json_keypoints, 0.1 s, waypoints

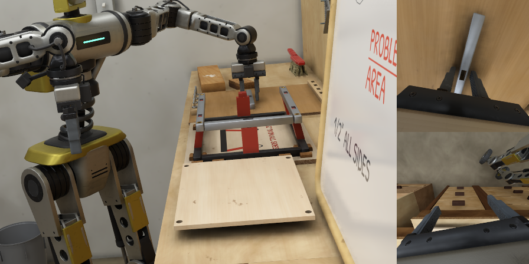R 359 -301 158, 0 0 -100, -77 64 1, 110. L 202 570 25, 0 0 -100, 80 60 0, 35. Base. Camera 1305 -1032 492, -62 73 -28, 78 62 -10
{"right": {"points": [359.5, -301.4, 277.9, 408.7, -342.8, 157.6, 309.1, -259.3, 158.3]}, "left": {"points": [201.7, 570.4, 144.6, 223.9, 586.7, 24.7, 180.4, 553.8, 24.5]}, "base": [0.0, 0.0, 0.000]}

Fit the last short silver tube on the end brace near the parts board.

{"right": {"points": [359.3, -300.9, 278.4, 408.6, -342.3, 158.1, 308.9, -258.8, 158.8]}, "left": {"points": [202.4, 571.5, 146.0, 210.0, 576.8, 25.9, 194.0, 564.7, 26.1]}}
